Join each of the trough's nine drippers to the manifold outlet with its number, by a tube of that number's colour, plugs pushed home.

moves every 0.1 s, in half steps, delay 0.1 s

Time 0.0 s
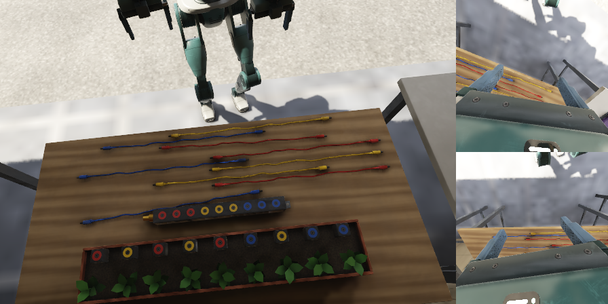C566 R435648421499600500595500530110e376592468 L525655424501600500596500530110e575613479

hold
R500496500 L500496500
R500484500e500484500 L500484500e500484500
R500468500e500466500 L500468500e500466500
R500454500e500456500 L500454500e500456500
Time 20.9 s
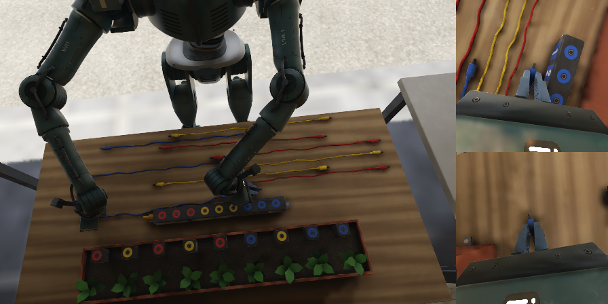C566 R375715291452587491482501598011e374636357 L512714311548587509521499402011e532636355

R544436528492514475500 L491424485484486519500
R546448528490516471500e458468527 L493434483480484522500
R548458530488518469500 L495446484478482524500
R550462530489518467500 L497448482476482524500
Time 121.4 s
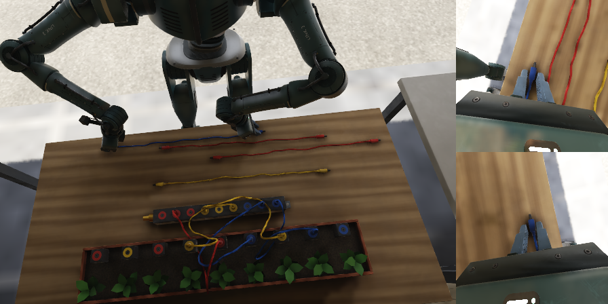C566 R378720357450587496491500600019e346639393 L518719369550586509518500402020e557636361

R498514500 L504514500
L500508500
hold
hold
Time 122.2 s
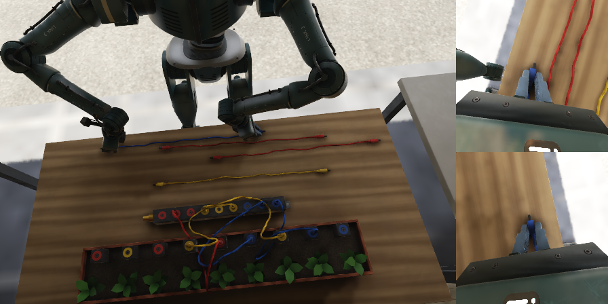C566 R377721357450586496491500600012e346640393 L519721369549587509518499402012e557637361

hold
R500498498 L500498502
R508480499 L498480498
R520458496500500498500 L499456492
R545442491498502494500e505488482 L506436478496496504500e524452498
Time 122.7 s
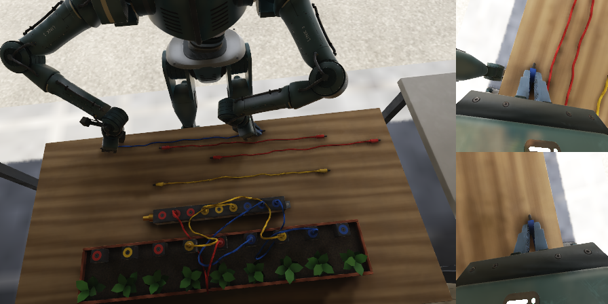C566 R378720357450586495491500600011e346640393 L519719369549587509518500402011e558636361

R569436485495506488500e512494471 L515426465491492509500e542440507
R582444478489512481500e516502469 L523430458485486515500
R588454477488516475500e518506469 L530440454479482518500
R592464475488516471500 L534450448476480520500
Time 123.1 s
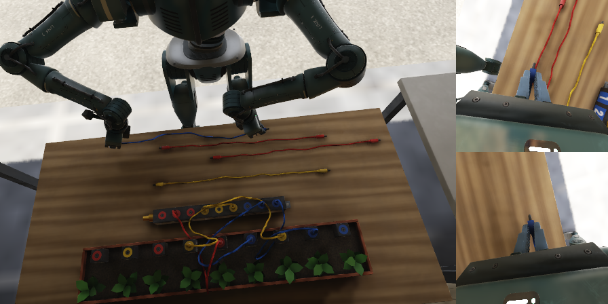C566 R391707354458590494496505600011e348639388 L522704362542590506524495403011e567624363

R597468469486516471500 L538452443476480520500
R603472466486516471500 L545454439476482522500
R605476464486516471500 L547458435476482522500
R605480464486516471500 L547460435476480520500
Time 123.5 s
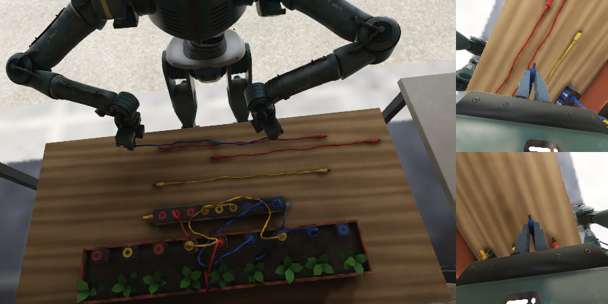C566 R412700348477597489510514598011e354642380 L530694350527596494540483410011e583616375

R605482464486514473500 L549464435476480520500
R603484462486514473500 L549466434476482520500
R607486460486516471500 L551468430476482520500
R605490460488516471500e555522466 L549472432476482520500e525494542
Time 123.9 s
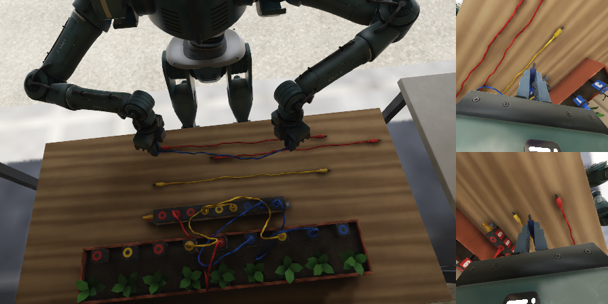C566 R435695339496598480526520595011e366648371 L541685335513597480556476421011e593614388

R601492458486514471500 L547474431476480520500
R599492457486514471500 L547474431474480522500
R597494459486516471500 L547478431474480522500
R591496459486516471500 L543482433476482520500
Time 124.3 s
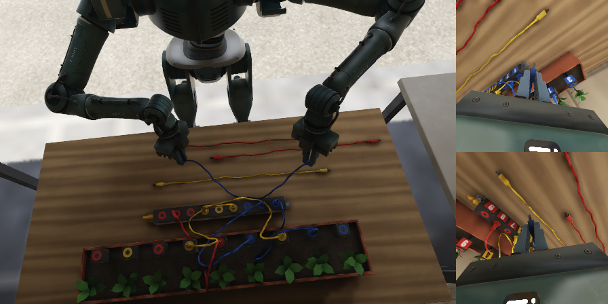C566 R458693330514595471541522589011e378653364 L551679320502593464571473435011e598614397

R585498458484516471500 L539484435476482520500
R579500460484516471500 L537486439476480522500
R575502462484516471500 L535488440474480522500
R569502461486516471500 L530492444474480520500
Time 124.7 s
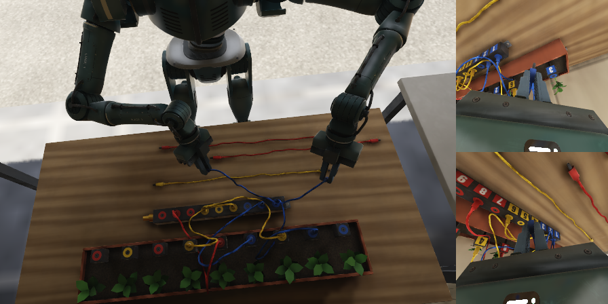C566 R477693321529586458556520580011e390660362 L560675306493585447583476450011e600616400

R563504463486516471500 L526494446476480520500
R555504464486516471500 L522494448476480522500e498504496
R549506466484516473500 L520496451476482522500e496506494
R545506465484516473500 L515496455474482522500
